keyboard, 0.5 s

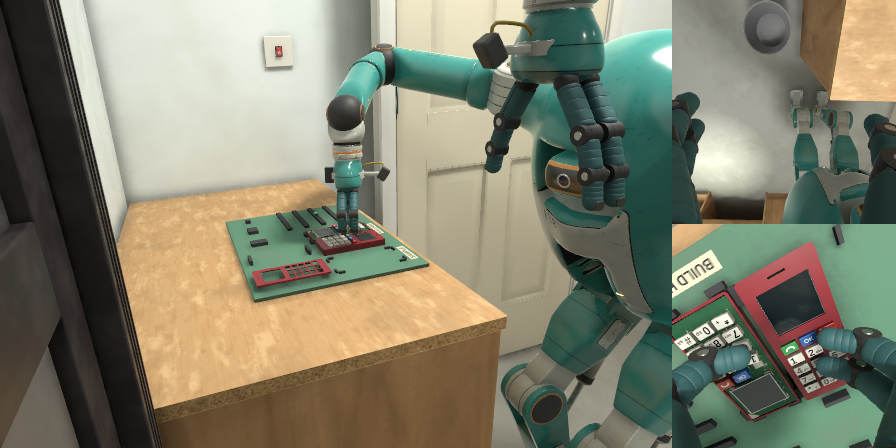R 13 322 864, 0 100 -8, -8 -8 -99, 47, tips 0 -33 130, 12 31 131, -12 31 130. L 198 111 434, 0 100 0, -31 0 95, 126, tips 0 75 145, 12 -74 147, -12 -74 147. Base. Camera 354, -2 33 94, 100 5 0

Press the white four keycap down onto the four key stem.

R> d1 f5 q3
